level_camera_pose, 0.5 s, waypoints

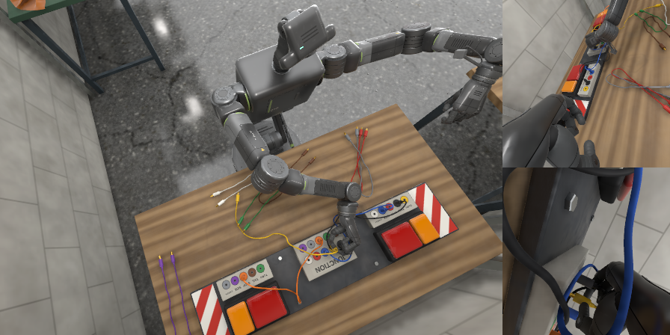R 267 882 -32, -63 33 -70, 75 2 -66, 1, tips 18 34 108, 18 55 110, 7 45 63, -10 44 56, -22 42 51. L 656 739 429, 0 100 0, 38 0 92, 15, tips 17 -26 107, 17 -68 107, 6 -43 74, -10 -40 66, -21 -39 59. Base. Camera 1781, -3 95 31, 100 4 0
R567720242437533430575502434001t500500500i500500500m500500500r500500500l500500500 L664685357500600500538500592015t500500500i500500500m500500500r500500500l500500500 B500500500

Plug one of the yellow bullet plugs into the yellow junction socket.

R567725243442535427575488435000t503527478i509470471m500500499r499500499 L664685357500600500538500592016r500500499l500500499
